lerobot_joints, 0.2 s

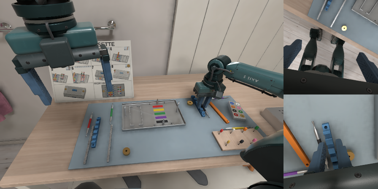R joints 51 76 -56 96 -99 87 -146, 420 -450 871, 0 0 -100, 27 96 1, 21. L joints 121 19 -87 101 -58 96 -96, 352 16 1140, 0 0 -100, 0 -100 0, 110. Torso joints 373. Base. Camera 109 -30 1310, 71 -27 -65, -35 -94 0
{"right_j1.pos": 50.7, "right_j2.pos": 75.8, "right_j3.pos": -55.7, "right_j4.pos": 96.4, "right_j5.pos": -99.2, "right_j6.pos": 86.7, "right_j7.pos": -146.3, "right_grip.pos": 19, "left_j1.pos": 121.2, "left_j2.pos": 18.9, "left_j3.pos": -87.4, "left_j4.pos": 100.8, "left_j5.pos": -58.5, "left_j6.pos": 96.4, "left_j7.pos": -95.6, "left_grip.pos": 100, "t1.pos": 372.9, "forward.pos": 0.0, "left.pos": 0.0, "turn_left.pos": 0.0}

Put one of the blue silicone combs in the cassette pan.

{"right_j1.pos": 51.1, "right_j2.pos": 73.9, "right_j3.pos": -55.8, "right_j4.pos": 93.9, "right_j5.pos": -100.2, "right_j6.pos": 86.8, "right_j7.pos": -147.2, "right_grip.pos": 19, "left_j1.pos": 121.2, "left_j2.pos": 18.9, "left_j3.pos": -87.4, "left_j4.pos": 100.8, "left_j5.pos": -58.4, "left_j6.pos": 96.4, "left_j7.pos": -95.6, "left_grip.pos": 100, "t1.pos": 372.9, "forward.pos": -0.1, "left.pos": -0.1, "turn_left.pos": 0.0}
